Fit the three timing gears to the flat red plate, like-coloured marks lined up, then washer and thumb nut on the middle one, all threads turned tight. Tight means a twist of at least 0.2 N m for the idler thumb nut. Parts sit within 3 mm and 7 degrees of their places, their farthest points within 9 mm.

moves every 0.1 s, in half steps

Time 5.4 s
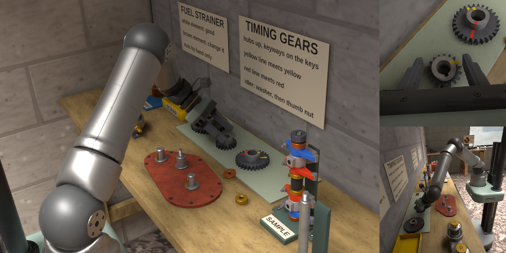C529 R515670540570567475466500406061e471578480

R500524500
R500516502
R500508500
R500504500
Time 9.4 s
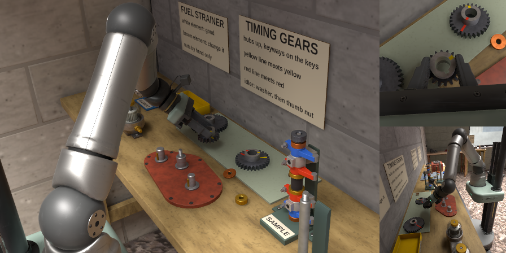C529 R500663535574567494492501400039e464564471

R412486475498464500500
R414488475498466500500
R414492475500466500500
R414496473500466500500
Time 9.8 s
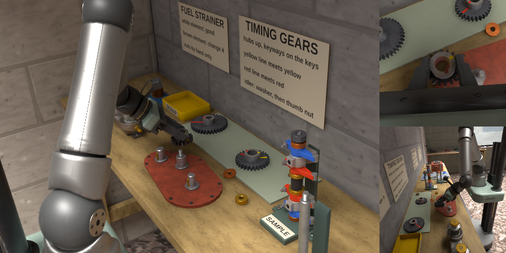C529 R481660530573566514519500402039e456554463

R420500475500468502500
R441502483500476502500
R465502489498486500500
R484502495
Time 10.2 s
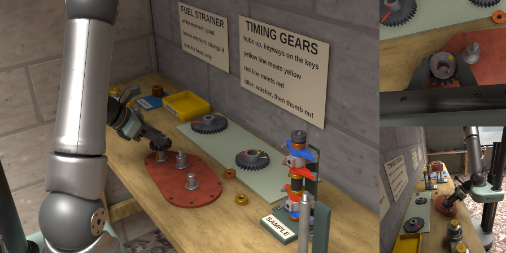C529 R467660525569567528537500407039e451550458

R496500500500498500500
hold
hold
hold
R502504500
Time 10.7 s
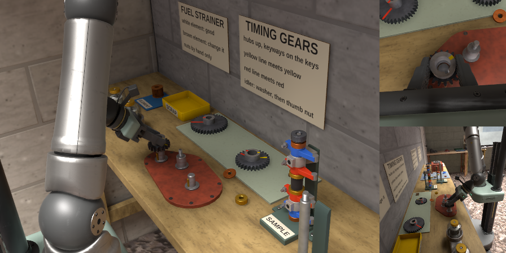C529 R467661525569567528538500407039e450550458

R502508500500502500500
R502510502
R502510502
R500510500
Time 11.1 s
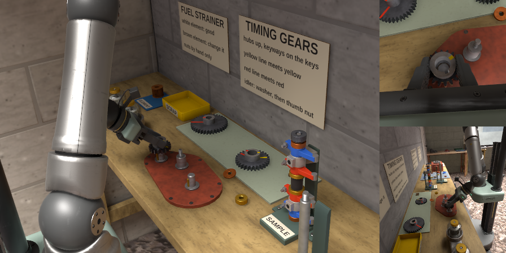C529 R467663526569567528537500407039e451552460

R500510500
R500510500
R500510500
R500510498
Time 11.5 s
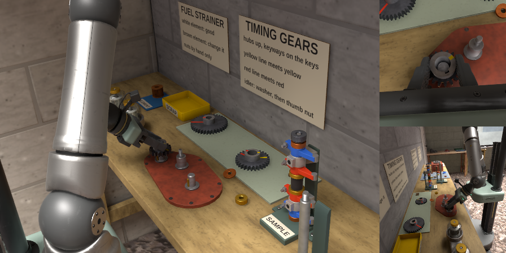C529 R467665526569567527537500407039e451553462

R500510500
R500510500
R500510500
R500510500
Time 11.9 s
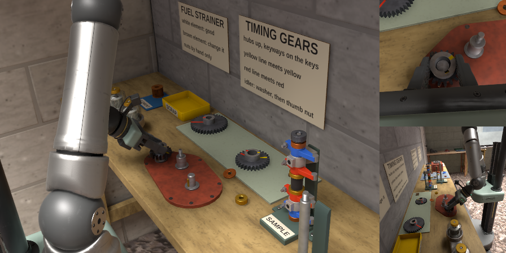C529 R467668526569567528537500407039e452554464

R500510500
R500510500
R500510500
R500512500
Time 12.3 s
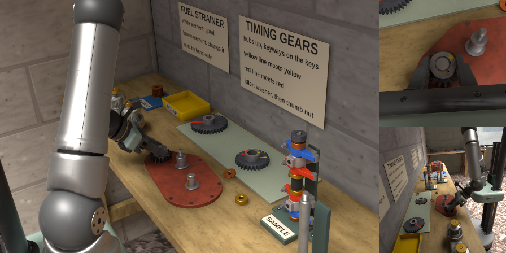C529 R467670526569567528537500407039e452556465

R500508500
R500504500500500500500
hold
hold
R500500500500500500500
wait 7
R500500500500500500511
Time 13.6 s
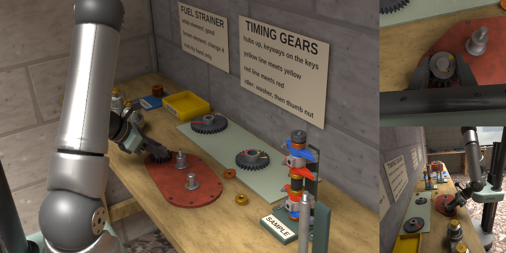C529 R467671526569567528537500407039e452556466

hold
hold
hold
hold
R500492500
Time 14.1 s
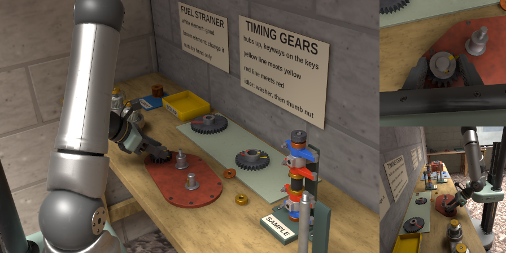C529 R467671526569567528537500407050e452556466

R502480500500498500510
R518470522500488500500
R538464553500476500500
R554470575500468500500
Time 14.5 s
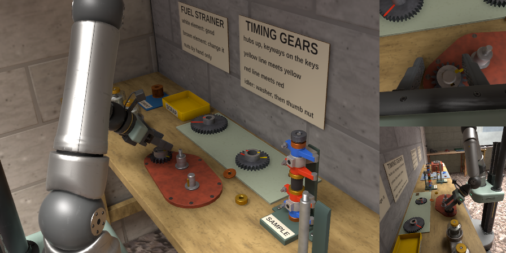C529 R471665531566566534546500411060e453553461

R561482583500464500500
R565490588500462502500
R563496590500464502500
R563500590500464500500
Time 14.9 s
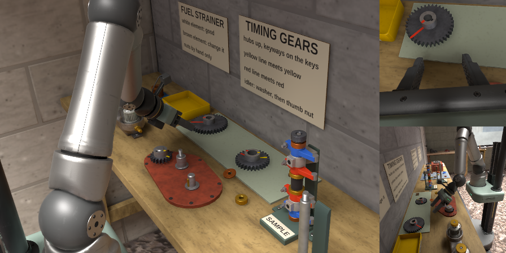C529 R485662550555567550568500426060e462555461

R563504588500462500500
R563504584502462500500
R559506583502464500500
R547508566500472500500
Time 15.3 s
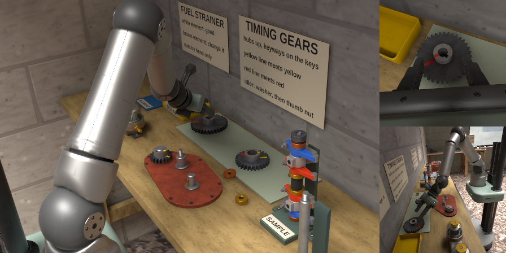C529 R498662567541567562583500445060e472562465

R529508543500482500500
R512504521502490500500
R505502508
hold
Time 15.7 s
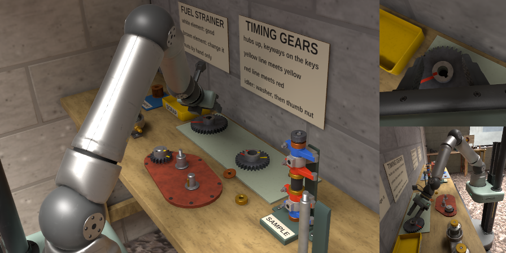C529 R503664575533567567589500455060e475566467

hold
R498506500
R496510500
R496520500
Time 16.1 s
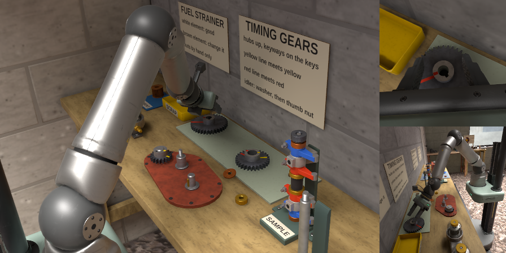C529 R503665575533567567589500455060e476566467

R498528500
R500530500
R500524500
R500516500
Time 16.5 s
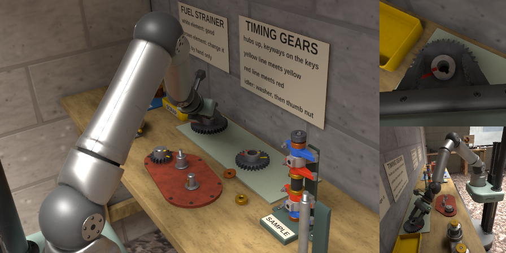C529 R503671575533567567589500455060e479570469

R500510500
R500506500
hold
hold
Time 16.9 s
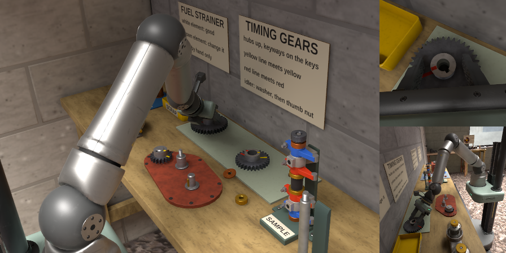C529 R503672575533567567589500455060e480571469

R500500500500500500460
R500500500500500500460
R500500500500500500460
R500500500500500500490
R500500500500500500490
R500500500500500500490
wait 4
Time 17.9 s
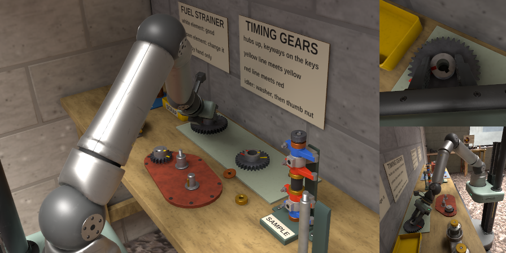C529 R503672575533567567590500455037e480571469

R500488498500502500500
R499474490500506500500
R497456464500518500500
R491450435500528500500
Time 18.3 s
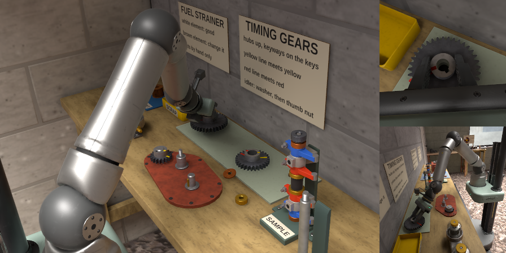C529 R502668571537567564586500450037e476567467

R487450415502534498500
R488458407502536498500
R488466405500536500500
R486470404500536500500
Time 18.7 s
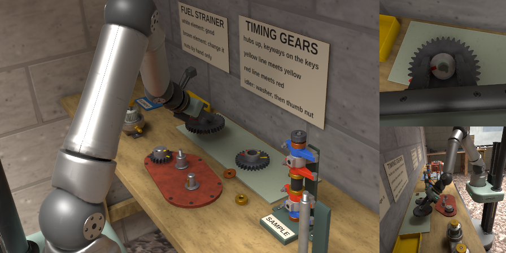C529 R500660554551567554573500431037e467555458

R486472404500536498500
R486476403500536498500
R484480400500536500500
R484480400502536500500
